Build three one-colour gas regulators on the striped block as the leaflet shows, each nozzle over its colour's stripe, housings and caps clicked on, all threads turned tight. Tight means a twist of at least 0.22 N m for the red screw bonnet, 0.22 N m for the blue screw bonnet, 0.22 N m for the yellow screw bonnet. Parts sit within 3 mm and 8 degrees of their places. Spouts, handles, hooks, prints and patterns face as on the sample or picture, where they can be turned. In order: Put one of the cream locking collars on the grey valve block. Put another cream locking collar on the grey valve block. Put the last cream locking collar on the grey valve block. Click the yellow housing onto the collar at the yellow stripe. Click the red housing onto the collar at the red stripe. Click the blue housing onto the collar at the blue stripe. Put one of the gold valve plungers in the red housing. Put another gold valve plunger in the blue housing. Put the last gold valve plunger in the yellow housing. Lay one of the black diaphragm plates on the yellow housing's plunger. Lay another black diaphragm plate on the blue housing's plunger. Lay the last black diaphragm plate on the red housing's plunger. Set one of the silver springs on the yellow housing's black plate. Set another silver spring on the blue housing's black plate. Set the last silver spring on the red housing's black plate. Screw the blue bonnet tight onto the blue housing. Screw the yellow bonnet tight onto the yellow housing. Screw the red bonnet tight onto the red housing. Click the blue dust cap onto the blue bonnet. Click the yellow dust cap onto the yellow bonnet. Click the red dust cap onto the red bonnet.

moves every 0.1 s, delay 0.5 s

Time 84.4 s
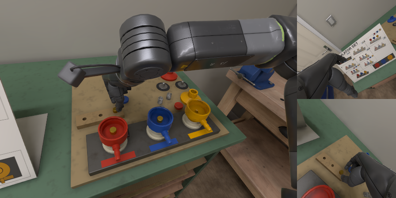C543 R482571320500600500447500585010t515529625i515565626m506543574r490540566l479539560e574520311 L386504241500600500536500407096t515512623i521394624m504394625r487393622l472396602e391509162 E478530

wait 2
R501504499
R500509498t500504500i500496500
R500512498t500506500i501494500
R500510499t500506500i501493500
R501506499t500506500i500498500
Rt500501499i500497499
R501501499t501505498i501492497m500500499r500500499l500501499
Rt501508497i502488496m500500497r500500497l501500497
hold
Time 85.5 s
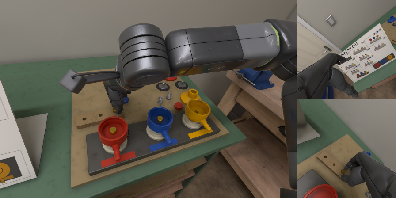C543 R482574319500600500447500585005t515532625i515561626m506543574r490540566l479539560e574521312 L386504241500600500536500407096t515512623i521394624m504394625r487393622l472396602e391509162 E478530

Rt501509497m500500497r500500497l501500497
Rm500500497r500500497l501500497
Rm500500497r500500497
Rt501509498m500500497r500500497l500500498
R501495499m500500497r500500497l500500498
